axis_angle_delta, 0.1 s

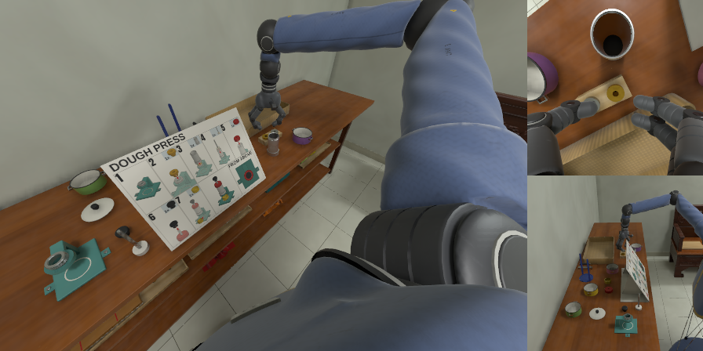R 771 -464 892, 9 -1 -100, 32 95 2, 52, tips 0 -38 161, 15 37 163, -15 37 163. Base. Camera 124 -49 1353, 58 -36 -73, -52 -85 0

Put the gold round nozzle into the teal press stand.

position: 0.1 -0.1 -1.1; rotation: 0.09 0.53 -0.84 7.1; gripper: 5.3; thumb: 0.0 0.1 0.0; index: 0.0 0.1 0.0; middle: 0.0 0.1 0.0
base: 0.0 0.0 0.0
